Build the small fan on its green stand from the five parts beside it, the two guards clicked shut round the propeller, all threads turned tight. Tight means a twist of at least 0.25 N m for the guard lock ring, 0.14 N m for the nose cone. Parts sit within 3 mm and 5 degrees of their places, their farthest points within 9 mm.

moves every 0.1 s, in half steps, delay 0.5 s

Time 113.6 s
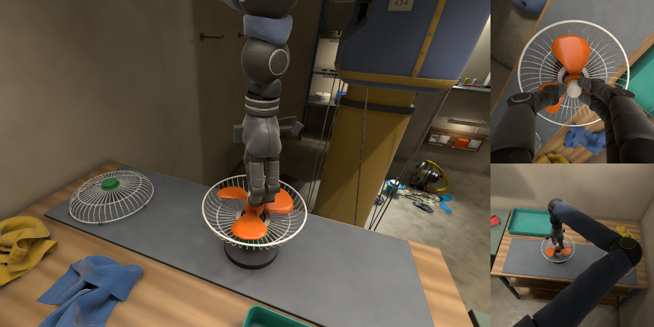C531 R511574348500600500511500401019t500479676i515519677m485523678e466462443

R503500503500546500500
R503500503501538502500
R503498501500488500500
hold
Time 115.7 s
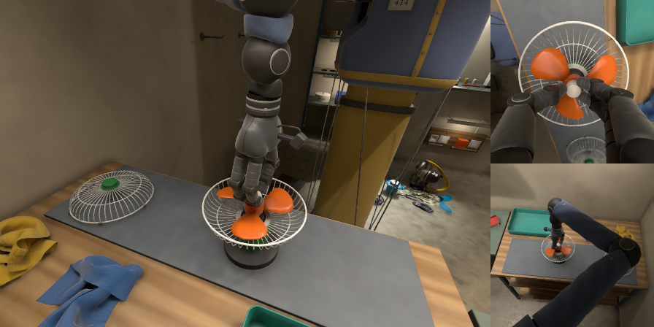C531 R512574347501600500442500419018t500480675i515517677m485523678e467459441

hold
hold
R503498503500502500500t500511496i500494497m500485494e499496498
R503500503500504500500t500504499i500497499m500494498
Rt500499500i500501500m500501500
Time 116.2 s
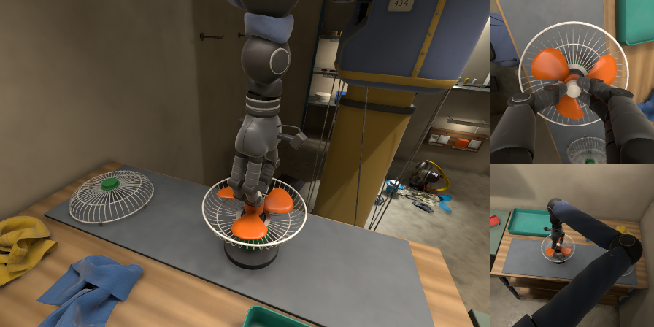C531 R512573347501600500442500419017t500480676i515516677m485522678e467458441

R501500504499500503500t500498500i500502500m500502500
Rt500497500i500503500m500502500
R501498502500500500500t500496500i500504500m500503500
R501498502t500494501i500509501m500504500
Rt500496501i500510501e502478495
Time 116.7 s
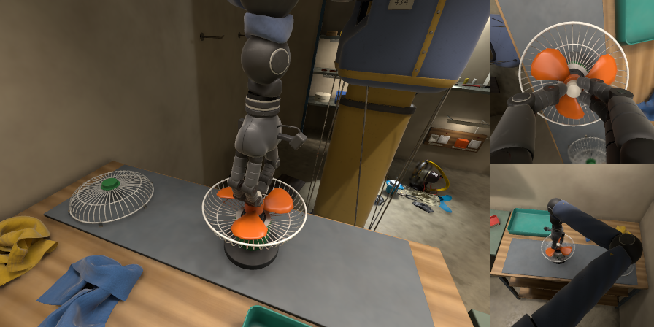C531 R512573347501600500441500419019t500479676i515517677m485524678e467457441

Ri500509501m500500499
Rt500499500i500503500m500499500
R504498501500498500500t500499500
R503498501500486500500i500498500m500499500
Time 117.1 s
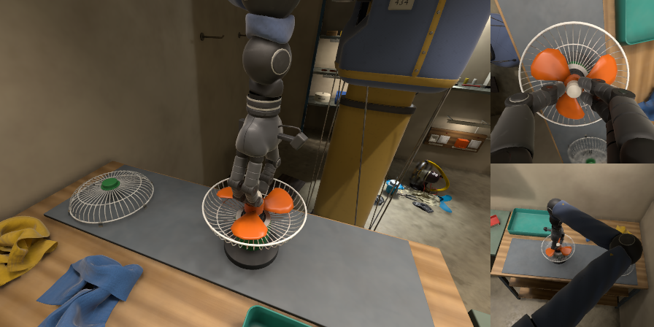C531 R512574347500600500441500419027t500475676i515521677m485527678e467457441

R499498503500474500500
R499496503500470500500
R500498500500470500500
R500498500498468501500
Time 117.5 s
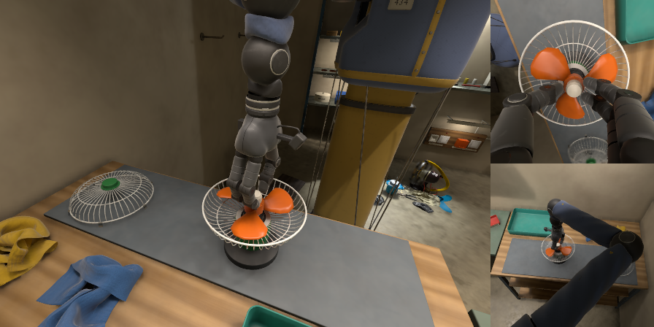C531 R512574347500600500442500419034t500472676i515529678m485528678e467454440

R500498500498470501500
R501498502500484500500e500494500
hold
hold
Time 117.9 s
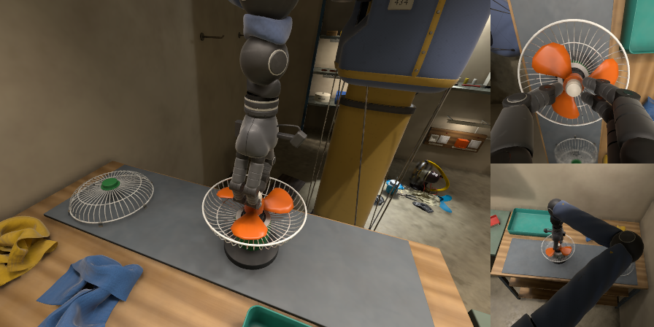C531 R511574347500600500460500408033t500472677i515527678m485527678e468453440

Rt500504500i500496500m500496500
Rt500511500i500489500m500489500
Rt500505499i500496499m500496499
Rt500511496i500492497m500492497
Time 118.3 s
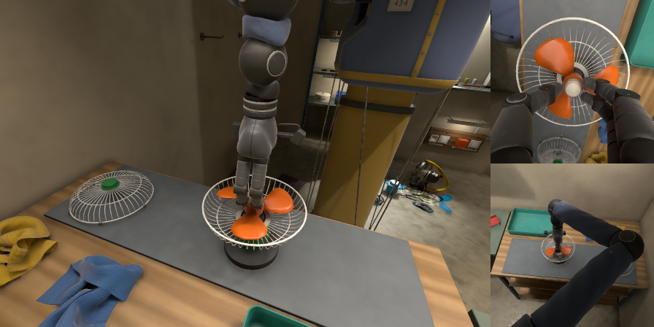C531 R511574347500600500473500404033t500472677i515527678m485527678e468452440

Rt500518492i500487495m500489495
Rt500519492i500486495m500488496
Rt500520492i500484495m500487496
hold
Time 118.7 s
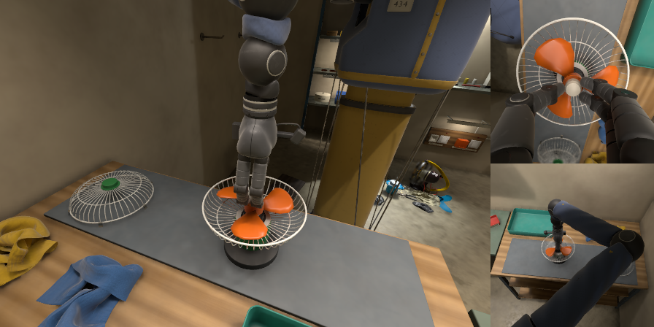C531 R511574347500600500473500404023t500476677i515522679m485521678e468452440

hold
R504494499500510500500
R504496501500522500500
R504496499500516500500
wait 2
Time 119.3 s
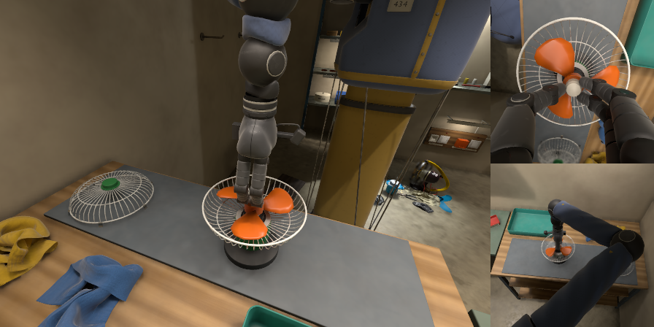C531 R511574347500600500473500404020t500478676i515521678m485519677e468452440

R503496501500500500500
hold
hold
hold
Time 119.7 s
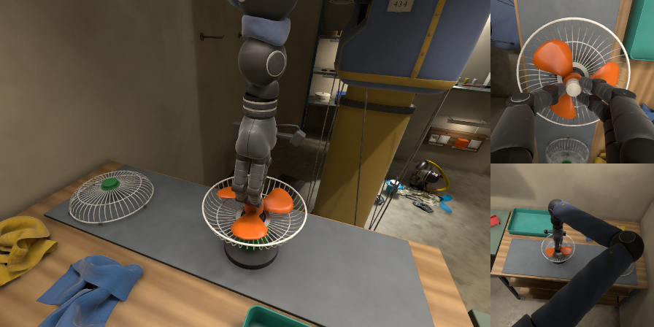C531 R511574347501600500464500407020t500478676i515521678m485519677e468453440

R503496501500500500500
hold
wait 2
R503496501501504502500t500514495i500489496m500492498
R504496499499506503500t500504499i500497499m500498499
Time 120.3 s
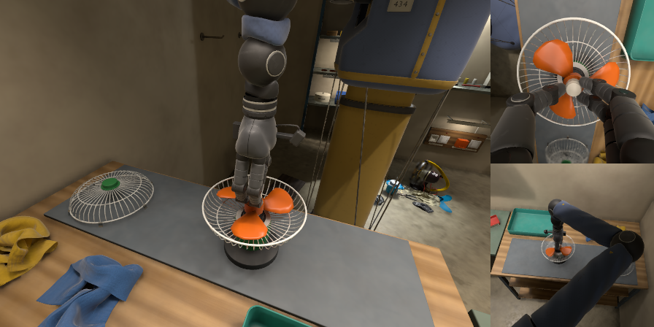C531 R511574347501600500465500406020t500478676i515521678m485519677e467453440

Rt500499500i500501500m500501500
R502492499t500498500i500503500m500502500
R501474502t500497500i500504500m500503500e502476499
R491458505500500500500t500497500i500505500m500505500e500452506
R462468518500496500500t500488500i500512500m500513501e492466524
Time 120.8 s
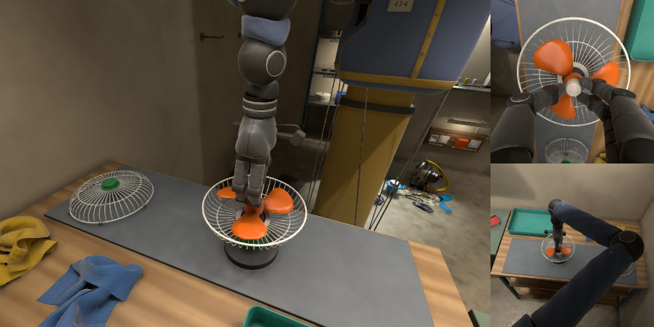C531 R511574347500600500464500407020t500478676i515521678m485519677e468453440

R426490531m500512501e477492549
R409506537500496500500m500509501e475508554
R405512538500494500500m500505500e476508553
R405514538500492500500e480510550
